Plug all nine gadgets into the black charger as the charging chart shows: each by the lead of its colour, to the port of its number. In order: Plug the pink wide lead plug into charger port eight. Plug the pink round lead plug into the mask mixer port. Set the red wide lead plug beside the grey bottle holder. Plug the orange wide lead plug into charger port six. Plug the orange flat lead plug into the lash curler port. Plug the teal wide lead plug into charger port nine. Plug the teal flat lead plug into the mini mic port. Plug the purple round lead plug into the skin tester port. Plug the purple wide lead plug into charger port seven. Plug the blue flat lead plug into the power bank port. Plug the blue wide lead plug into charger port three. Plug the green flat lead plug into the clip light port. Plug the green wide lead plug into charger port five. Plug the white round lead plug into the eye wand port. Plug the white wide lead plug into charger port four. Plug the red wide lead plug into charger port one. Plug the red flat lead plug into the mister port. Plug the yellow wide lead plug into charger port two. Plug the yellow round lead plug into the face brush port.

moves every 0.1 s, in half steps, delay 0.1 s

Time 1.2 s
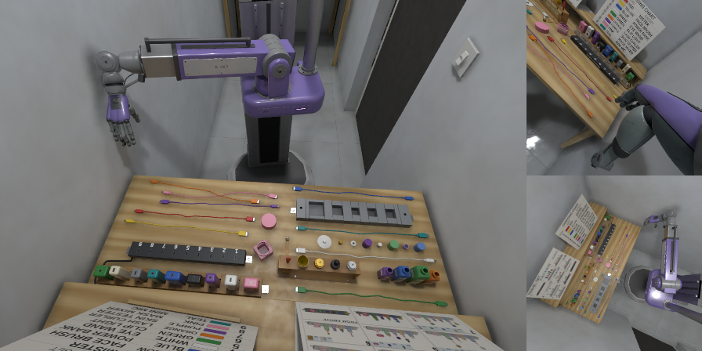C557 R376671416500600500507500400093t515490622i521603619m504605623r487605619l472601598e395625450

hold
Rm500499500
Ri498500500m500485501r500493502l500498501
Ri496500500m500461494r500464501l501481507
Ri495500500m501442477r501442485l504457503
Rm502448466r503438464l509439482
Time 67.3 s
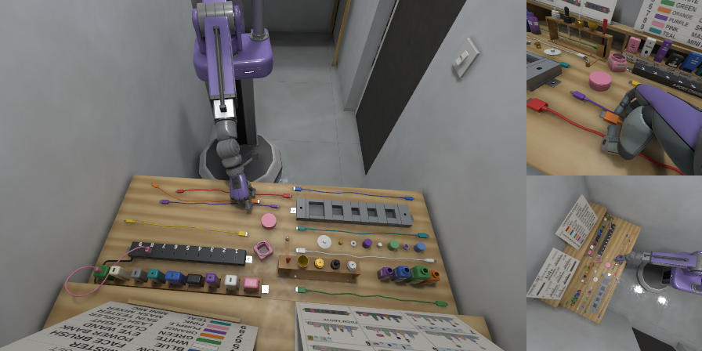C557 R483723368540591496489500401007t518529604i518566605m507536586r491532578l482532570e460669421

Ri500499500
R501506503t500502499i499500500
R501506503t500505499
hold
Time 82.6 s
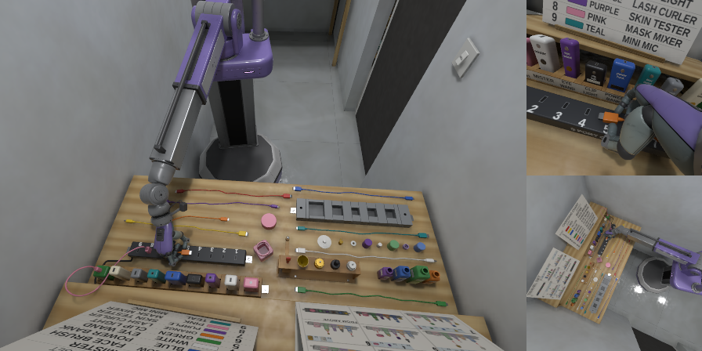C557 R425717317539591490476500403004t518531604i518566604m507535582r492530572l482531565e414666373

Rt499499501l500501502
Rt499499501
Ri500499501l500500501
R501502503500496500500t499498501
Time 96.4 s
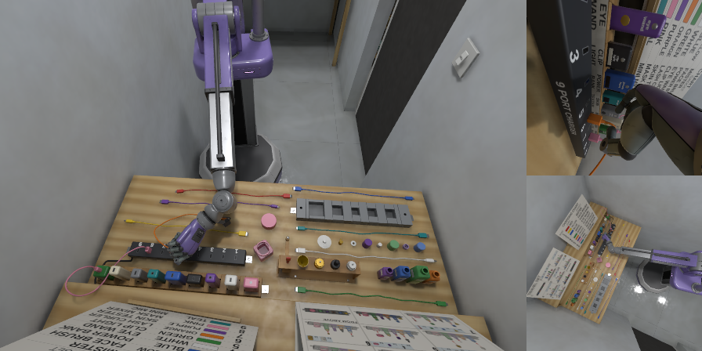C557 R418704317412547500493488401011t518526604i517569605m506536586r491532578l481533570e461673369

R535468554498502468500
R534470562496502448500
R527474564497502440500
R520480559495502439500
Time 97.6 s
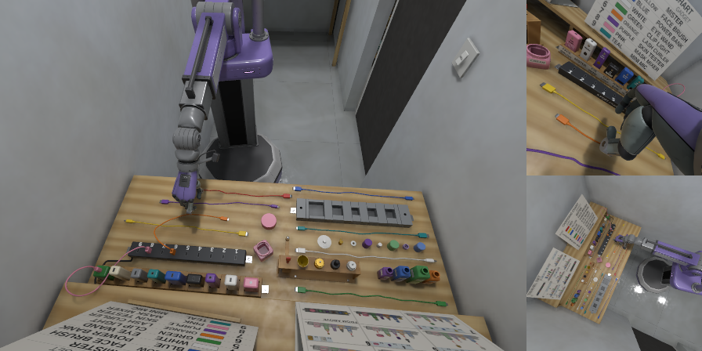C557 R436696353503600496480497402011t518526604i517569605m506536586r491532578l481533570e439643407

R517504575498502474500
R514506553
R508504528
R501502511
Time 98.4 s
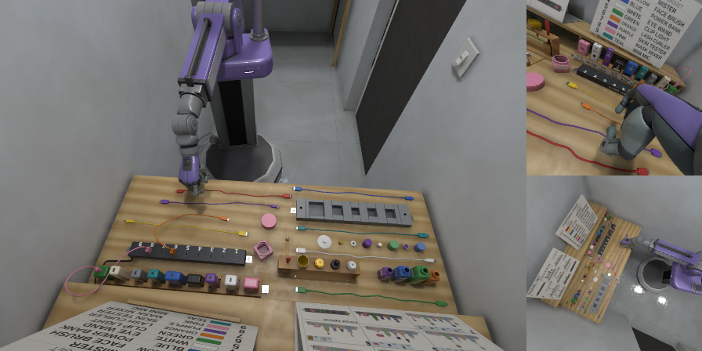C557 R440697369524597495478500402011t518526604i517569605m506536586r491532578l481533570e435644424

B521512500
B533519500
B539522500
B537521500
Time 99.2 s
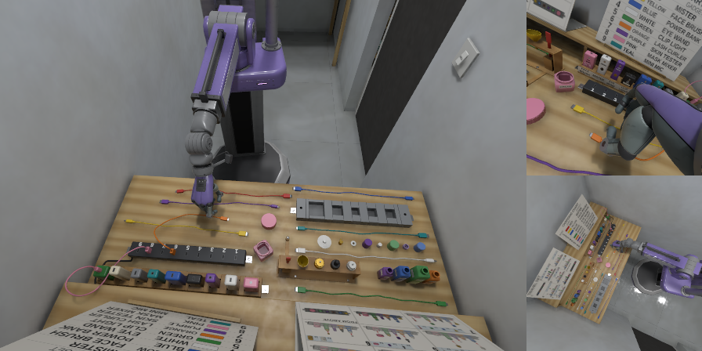C557 R454697349523597495478500402011t518526604i517569605m506536586r491532578l481533570e448644405

hold
hold
R501520504t500501500
R501546509t500503499i501496498m500500499r500499499l501500500
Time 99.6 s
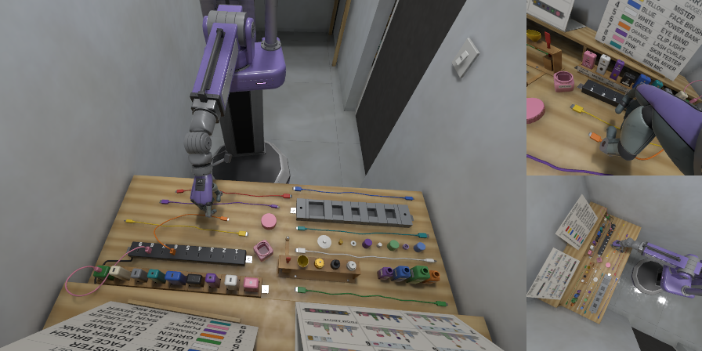C557 R453698350524597495478500402011t518526604i517569605m506536586r491532578l481533570e448644405

R502572507t500501500i500498500m500500501r500499500
R503584505500498500500t500503499i500497499m500500499r500499499
R501574503t500507498i501494498m500499497r500499496l501499497
R499550502t500499500i500499500m500500501r500500499l500500501
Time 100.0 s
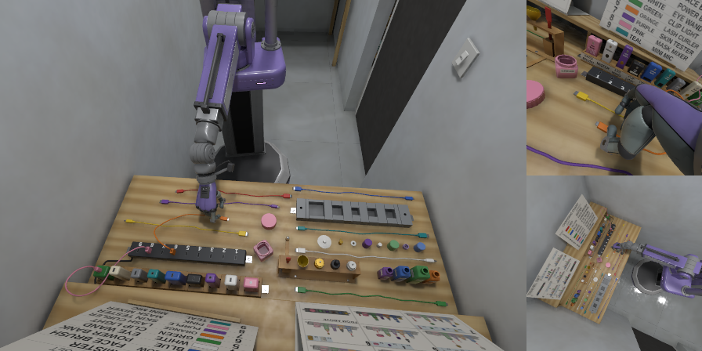C557 R454713351524597495479500402007t518529603i518567605m506536586r492531578l482532570e448656405

R499524502t500498501i500501501m500500501r500500501
Rm500501502
Rt500499501
hold
R498500499
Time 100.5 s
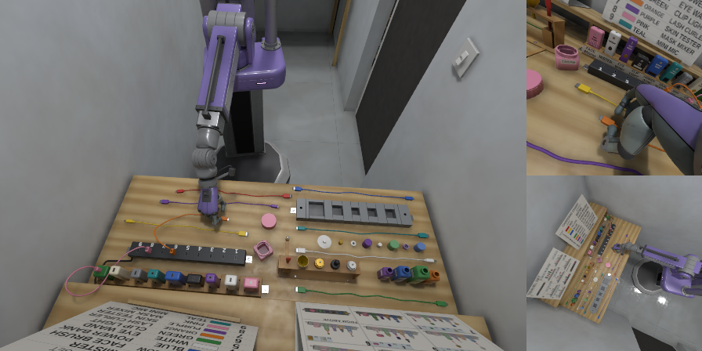C557 R454718351524597495479500402008t518528604i518566605m506536587r492531578l482532571e448662405

R497508495500504500500
R496518492500506500500
R497522495
R498520499
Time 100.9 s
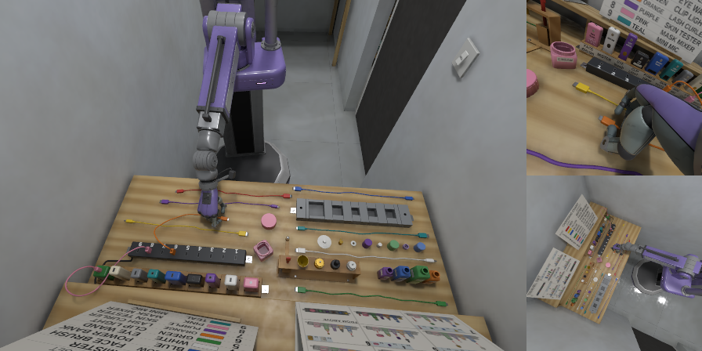C557 R453721350524597494477500403008t518528604i518567605m506536587r492531579l482532571e448663404

R500516500
R500512500
hold
R499502502
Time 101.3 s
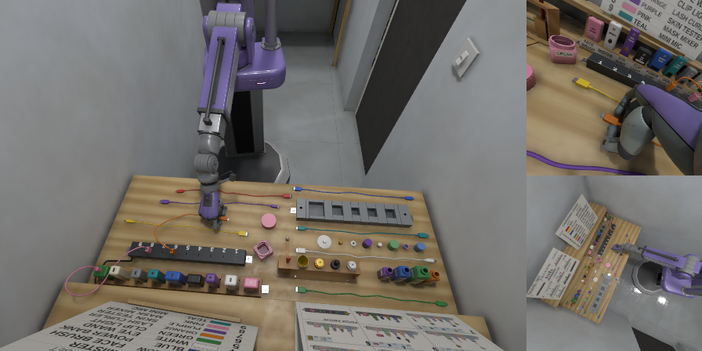C557 R453724350524597494477500403008t518528604i518566605m506536587r492531579l482532571e448667403

Rt500502500i500499500
Rt500505500i500496500
hold
Ri500496500
Rt500502500i501496499
Ri501495499
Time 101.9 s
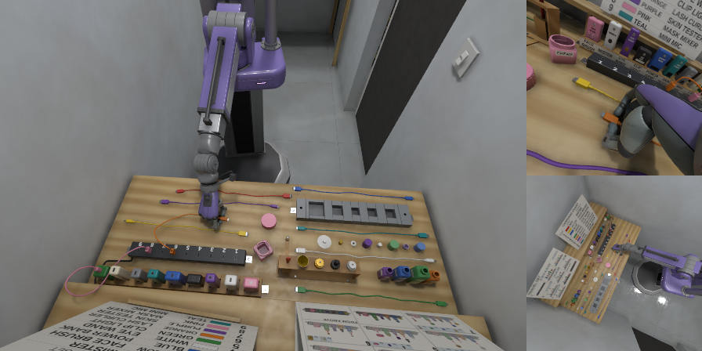C557 R453724350523597494477500403002t518533604i518563605m506536587r492531579l482532571e448667403

Rt500502500
Rt499500500i499500500
Rt500501499i500498499m500499499r500500498l501500499
Rt500503498i501496497m500498496r500499496l502499496
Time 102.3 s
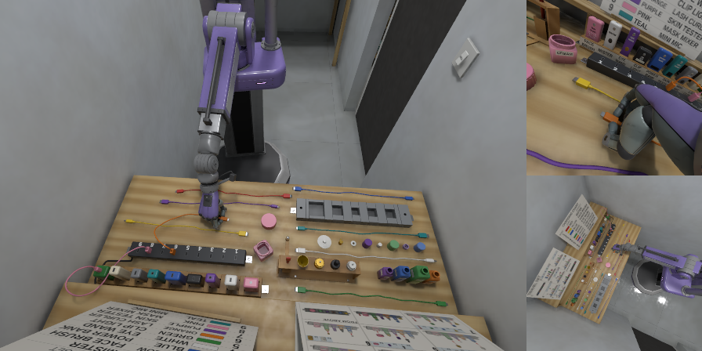C557 R453724350523597494477500403000t518534604i519560604m506536587r492531579l482532571e448667403

Ri501496498
Rt500504499i501495498m500498496r500499496l502499496
Rt500503499m500498496r500499496l501499496
Rt499501500i500497499m500498496r500499496l501499496
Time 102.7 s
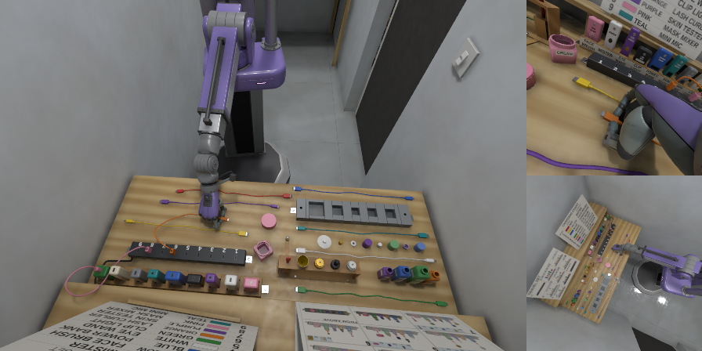C557 R453725350523597494477500403000t518535603i519559604m506535583r492530575l483531566e448667403

Rm500499496r500499496
R498498499t500503498i501495497m500499496r500499496l500500498
R496486499t500506497i501492496r500499496
R492470497t501507496i502491495m500499496r500499496l501501498
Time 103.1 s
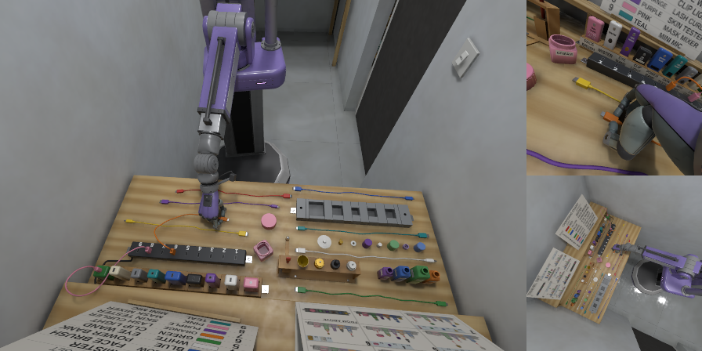C557 R453724350523597494477500403000t518535604i519559604m507533578r492529571l483530562e448667403

R490446492501500504500t500503498i501494497m500499496r500499496l501500497
R485426487503500511500i501495497r500500496
R477408480505500523500m500500497l500500498
R472400472506500532500r500500497
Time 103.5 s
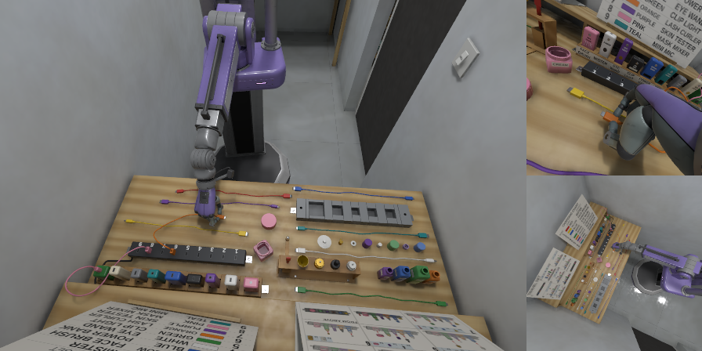C557 R452716348521598495477500403000t518535604i519559604m507532574r492528568l483530559e448657402

R466398461508498540500t500505497i501493496m500501498r500500497l500501499
R462404456510498546500m500501498
R454412449510500552500t500507496i502491495r500501498
R446422440511498556500t500508495
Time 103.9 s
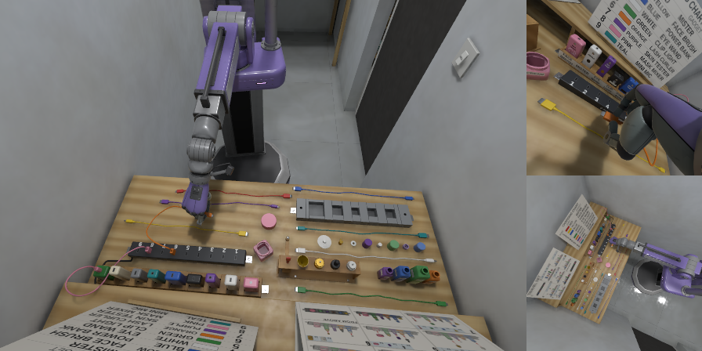C557 R443693340492600501478499403000t518536604i519559604m507532571r492528565l483531557e452639393

R440434434513498557500t501509495i502490494
R433446429513498557500r499500498
R425462427512498559500
R422476425510498558500
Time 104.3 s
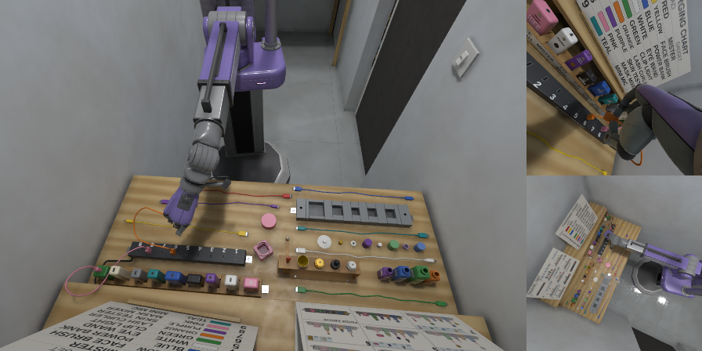C557 R429678327453588509479499402000t518536604i519559604m507533570r492529564l483531557e456631375

R416492428510498554500
R411506432509498549500
R406518439508498545500
R403526444508498540500
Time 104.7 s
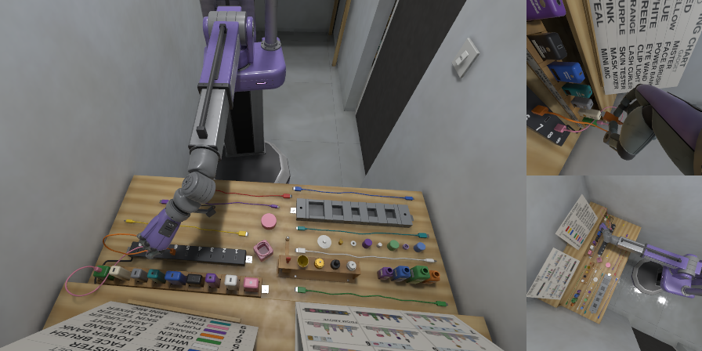C557 R410674311424563514480498402000t518536604i519559604m507533570r492528564l483531556e453638357

R401536455506498527500
R399542467503498516500
R411540481
R430536494
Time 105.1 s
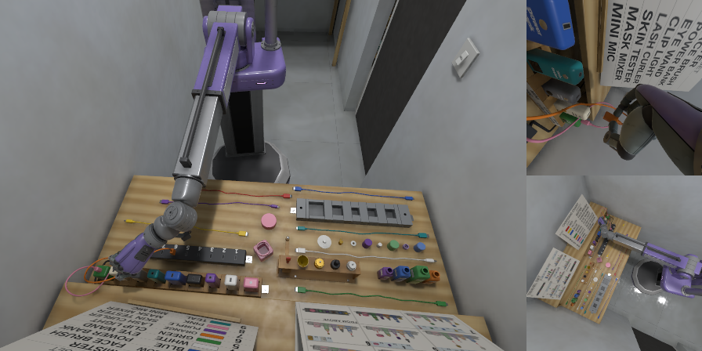C557 R389680301412545517481499402000t518536604i519559604m507533570r492528564l483531556e440650345

R454524499
R472514501t501507495i502492495m500500499
R486508504t500504497i501495497l501500500
R497502503t500503498i501496498
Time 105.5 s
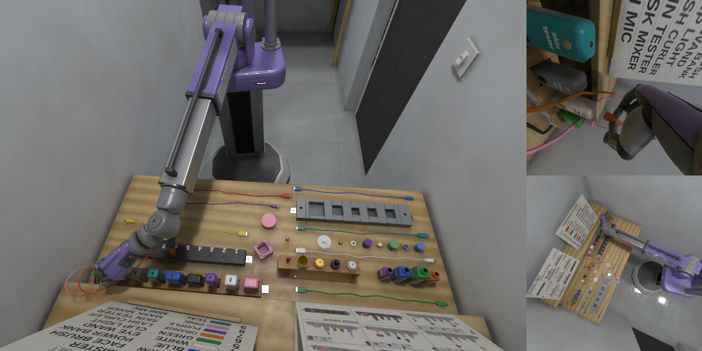C557 R378686300412544516481499402000t518536604i519559604m507533570r492528564l483531556e431656344

Rl501500501
hold
hold
hold
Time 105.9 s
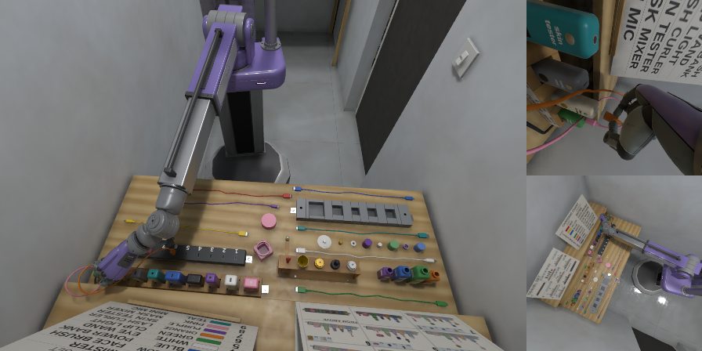C557 R377686300412544516482499402000t518536604i519560604m507533570r492528564l483531556e430656344

hold
R501498503
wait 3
R501502503501502498500
R501508503501502496500
R501508503
R499506502
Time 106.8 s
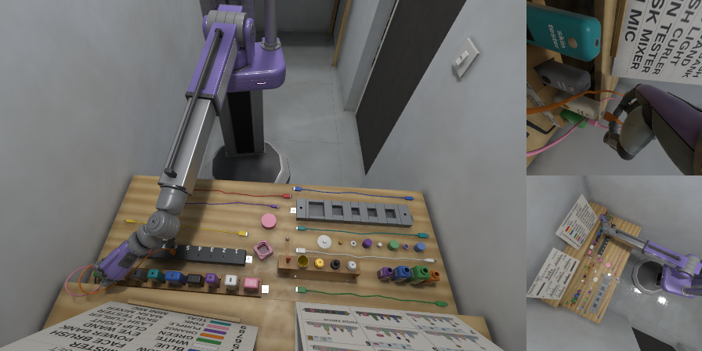C557 R378688300412545517481499402000t518536604i519560604m507533570r492528564l483531556e430657343

R499504502
R499504502
hold
Rt501504497i501493496
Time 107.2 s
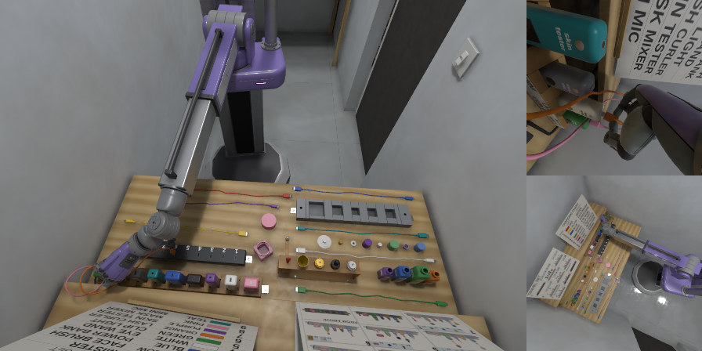C557 R378689300413546517481499402000t517536604i519560604m507533570r492528564l483531556e430658343

Rt501505497i501492496
Rt501506496i501491495
Rt502507496
Rt502510494i503488493m500500501r500501500
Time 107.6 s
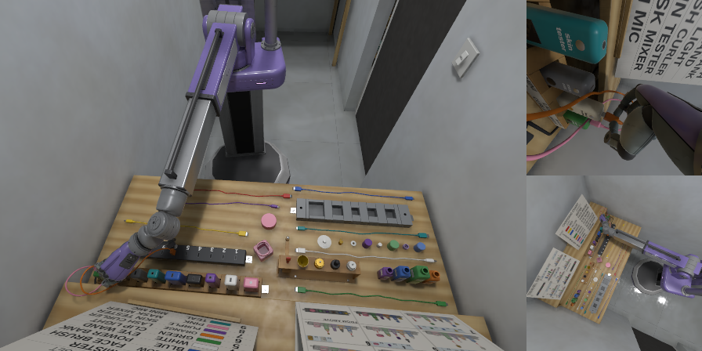C557 R378689300413546517481499402000t517536603i519559604m507533570r492528564l483531556e430658343

R504502501497502501500t503517489i504482487m500500502l501500502
R506502502496502501500t503520486i504479484m500500501
R508504501496500501500t504522484i501479484r500500499l501500501
R508504503496500501500m500500499
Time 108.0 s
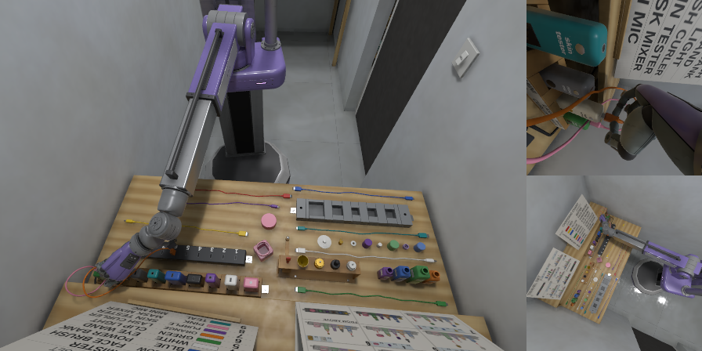C557 R378689300413546517480498402000t516536604i520558603m507533571r492529565l483531557e431658343

R504504501497502501500r500500498
R501508503t506522484
R499510502500502500500
R499512502500504500500
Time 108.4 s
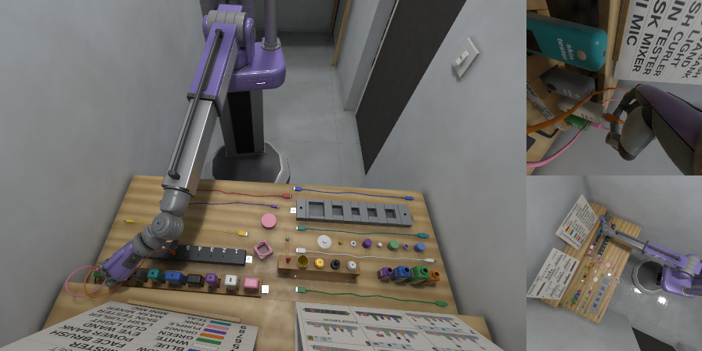C557 R379689300412545516479496402000t515537604i519558604m507533570r492529564l483531557e432659343

hold
hold
hold
hold
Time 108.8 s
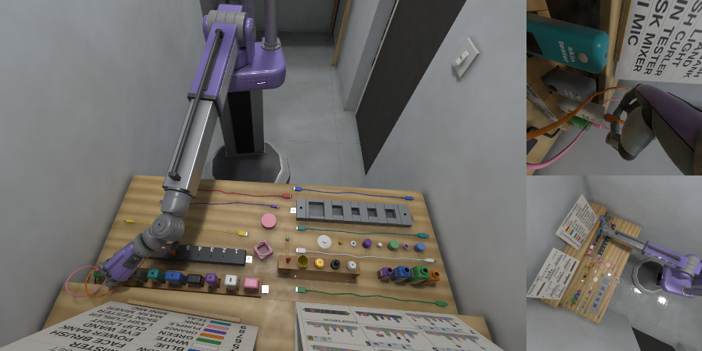C557 R379690300413545518478495403000t515537604i519559604m507533570r492529564l483531557e432660343

R499510502493502502500
R501510503489502503500
R501510503491500501500
hold
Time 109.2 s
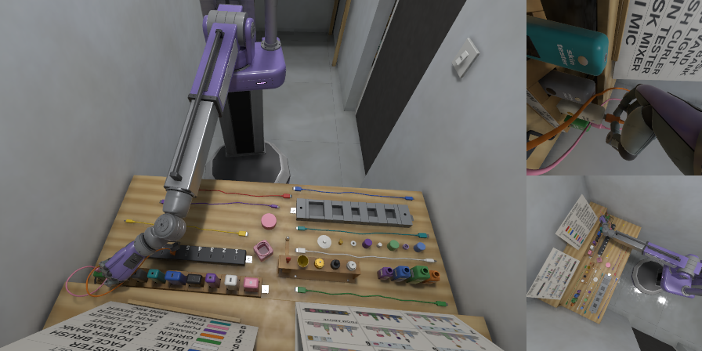C557 R380690300412545516477490403000t515537604i519559604m507533570r492529564l483531557e433661343

hold
R499508502t508522483i505479484
R499508502500508500500
R499508502500514500500
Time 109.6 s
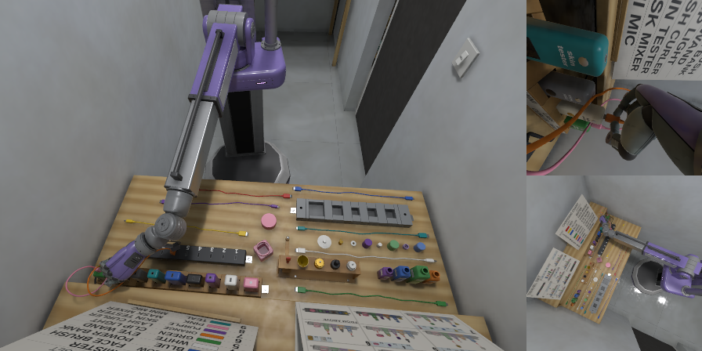C557 R380690300413546516477489403000t516537604i519559604m507533570r492529564l483531557e433661344

R499508502500510500500
Rt503522484i506478482
R499508502502490501500
R499508502502480501500
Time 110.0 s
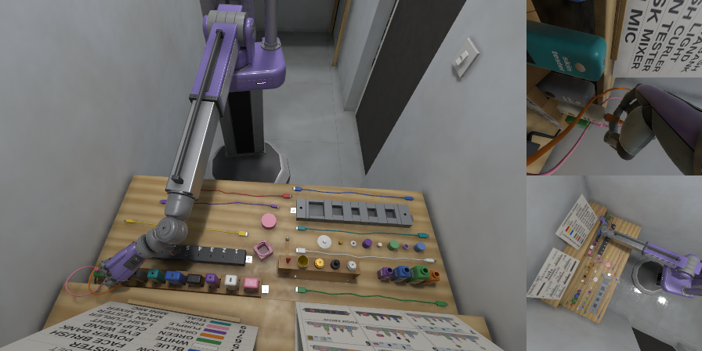C557 R380690300413546520472489405000t518537604i519559604m507533570r492529564l483531557e434661341

R497506501500492500500
R496506501500506500500
R497506501500508500500
hold
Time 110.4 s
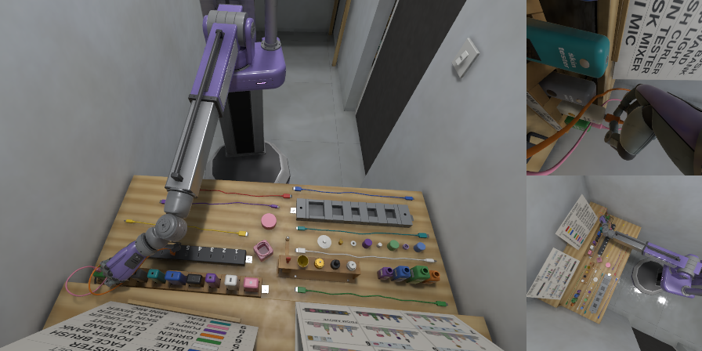C557 R380690300413545517476489404000t517537604i519559604m507533570r492529564l483531557e433661343

hold
hold
R496506501505502491500
R494506498509504484500
R494508500508504488500
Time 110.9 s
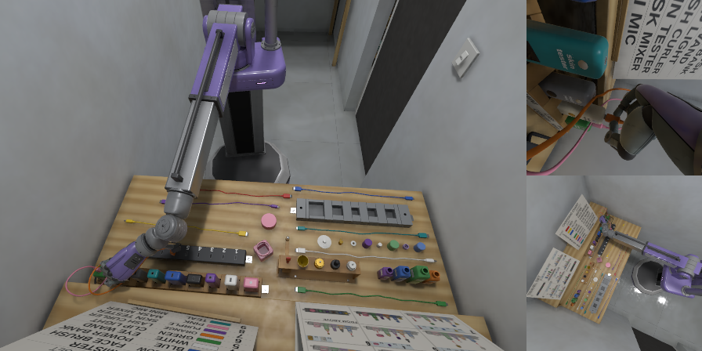C557 R380690300414547519474491404000t517537604i519559604m507533570r492529564l483531557e433660342

R496510501
R495512503500502500500
R495514503500504500500
R495514503
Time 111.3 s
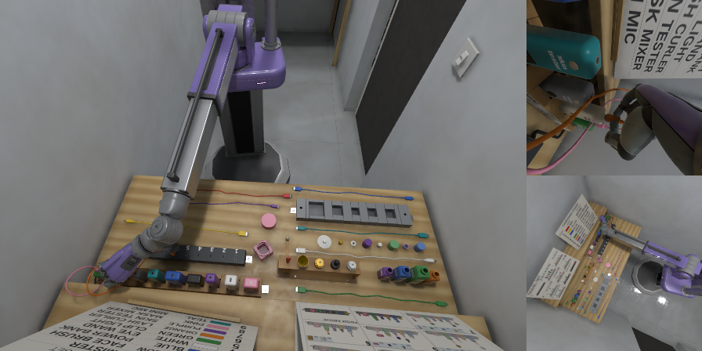C557 R380691300417551522472495404000t516537604i519559604m507533570r492529564l483531557e432658341

R496510501502504501500
hold
R497510501
R497510503500500500500
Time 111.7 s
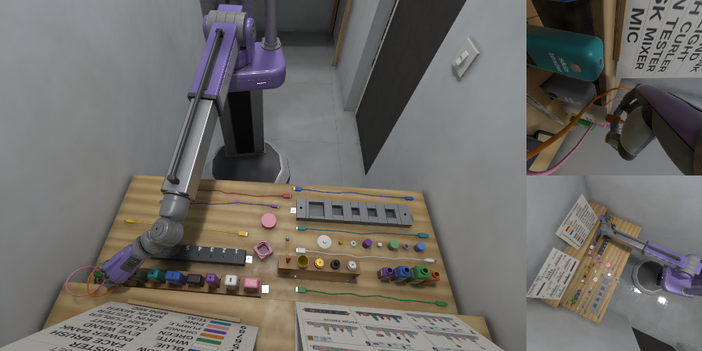C557 R380691300417551524470495405000t516537604i519559604m507533570r492529564l483531557e432659339

hold
hold
R497504501
R499498502
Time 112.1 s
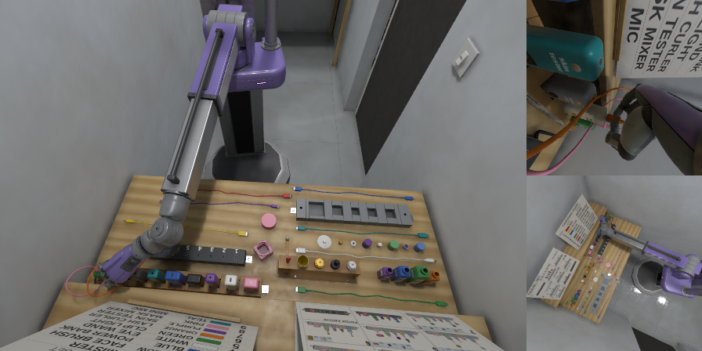C557 R380691300417551524470495405000t516537604i519559604m507533570r492529564l483531557e432659339

R499496502
R499494502t503517489i504482487l501500500
Rt500506497i501494497r500500499l501500500
Rt499500500i500501500r500500501l500500501
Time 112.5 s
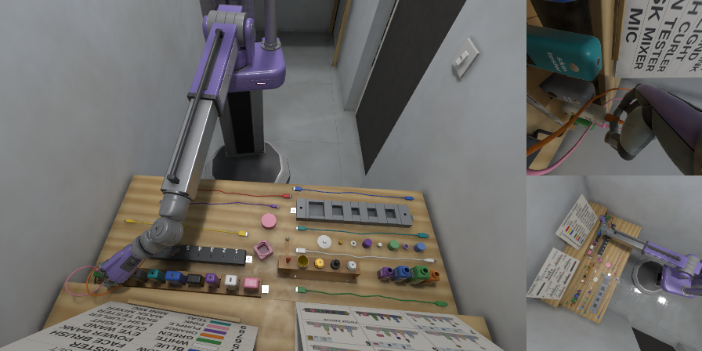C557 R380691300417551524470496405000t517537604i519559604m507533570r492529564l483531557e432658340

Rt500499499r500500501l500500501
Rt500499499i500501500r499500500
Rt500499500r500500499
Rt500497501i500502500
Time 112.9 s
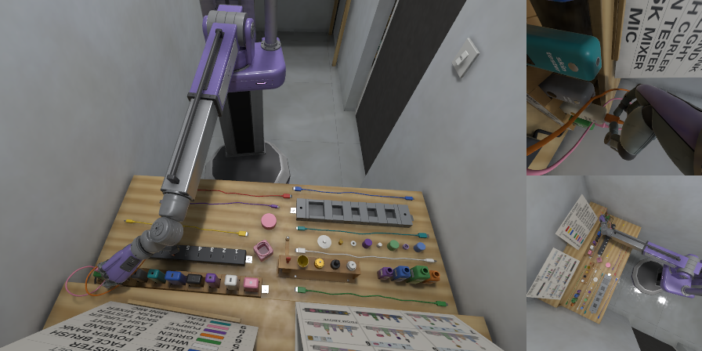C557 R380691300417551524470495405000t517535604i519561605m507533570r492529565l483531557e432658340

Rt499493500i499506500m500500504r500500503l500500503
Rt500491501i499508500m500500507l500500504
Rt501495500i499505500m500502509r499502509l500501509
Rt501499499m500503509l500500505
